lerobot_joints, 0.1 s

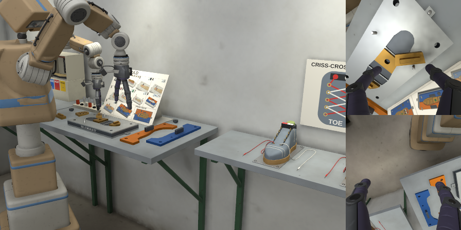R joints -19 144 28 120 -56 39 66, 327 -345 255, 0 0 -100, 0 100 0, 126, tips 0 -74 146, 0 74 147. L joints 106 32 -111 103 -69 13 50, 392 216 100, -2 -11 -99, 37 92 -11, 88, tips 0 53 146, 0 -52 147. Torso joints 528. Base. Camera -139 -1639 593, 45 85 -28, 88 -47 0
{"right_j1.pos": -19.2, "right_j2.pos": 144.5, "right_j3.pos": 27.5, "right_j4.pos": 119.9, "right_j5.pos": -56.4, "right_j6.pos": 39.5, "right_j7.pos": 65.9, "right_grip.pos": 100, "right_thumb_x.pos": 0.0, "right_thumb_y.pos": -74.4, "right_thumb_z.pos": 146.1, "right_index_x.pos": 0.0, "right_index_y.pos": 73.6, "right_index_z.pos": 146.7, "left_j1.pos": 106.4, "left_j2.pos": 31.8, "left_j3.pos": -111.3, "left_j4.pos": 102.7, "left_j5.pos": -68.7, "left_j6.pos": 13.0, "left_j7.pos": 49.5, "left_grip.pos": 70, "left_thumb_x.pos": 0.0, "left_thumb_y.pos": 52.6, "left_thumb_z.pos": 146.4, "left_index_x.pos": 0.0, "left_index_y.pos": -51.7, "left_index_z.pos": 146.9, "t1.pos": 528.1, "forward.pos": 0.0, "left.pos": 0.0, "turn_left.pos": 0.0}

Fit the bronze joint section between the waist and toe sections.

{"right_j1.pos": -19.3, "right_j2.pos": 144.5, "right_j3.pos": 27.5, "right_j4.pos": 119.8, "right_j5.pos": -56.4, "right_j6.pos": 39.5, "right_j7.pos": 65.9, "right_grip.pos": 100, "right_thumb_x.pos": 0.0, "right_thumb_y.pos": -74.4, "right_thumb_z.pos": 146.1, "right_index_x.pos": 0.0, "right_index_y.pos": 73.6, "right_index_z.pos": 146.8, "left_j1.pos": 104.0, "left_j2.pos": 34.5, "left_j3.pos": -111.3, "left_j4.pos": 102.7, "left_j5.pos": -67.2, "left_j6.pos": 11.0, "left_j7.pos": 52.3, "left_grip.pos": 70, "left_thumb_x.pos": 0.0, "left_thumb_y.pos": 52.8, "left_thumb_z.pos": 146.3, "left_index_x.pos": 0.0, "left_index_y.pos": -51.5, "left_index_z.pos": 146.8, "t1.pos": 528.1, "forward.pos": -0.1, "left.pos": 0.0, "turn_left.pos": 0.0}
